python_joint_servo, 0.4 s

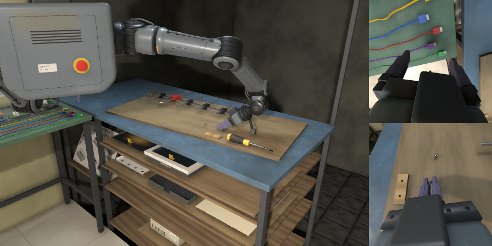R joints 99 123 -137 68 -54 62 -4, 87 -641 30, 59 54 -60, 67 -74 0, 8. L joints 35 -13 -23 74 9 -111 18, 569 12 91, 0 0 -100, 0 -100 0, 94. Torso joints 491. Base. Camera -1044 -26 568, 86 -33 -38, -36 -93 0
right.servo_j([1.732, 2.149, -2.397, 1.187, -0.946, 1.082, -0.072])
right.gripper.move(0.008)
left.servo_j([0.613, -0.226, -0.396, 1.283, 0.149, -1.933, 0.311])
left.gripper.move(0.094)
torso.move(0.491)
base.move(0.000, 0.000, 0.000)

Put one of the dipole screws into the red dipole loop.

right.servo_j([1.709, 2.160, -2.363, 1.209, -0.957, 1.068, -0.066])
right.gripper.move(0.000)
left.servo_j([0.613, -0.226, -0.396, 1.284, 0.149, -1.934, 0.311])
